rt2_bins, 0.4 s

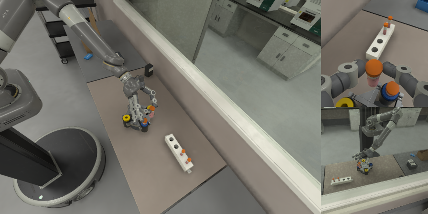R 542 -394 202, 16 -82 -54, -98 -19 0, 23, tips 0 -25 176, 30 97 175, 0 21 178, -30 105 172. Camera 226 -703 788, 48 38 -79, 72 -69 11

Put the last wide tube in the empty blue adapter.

0 123 200 131 128 127 130 242 128 128 128 128 128 128 128 128 128 128 128 128
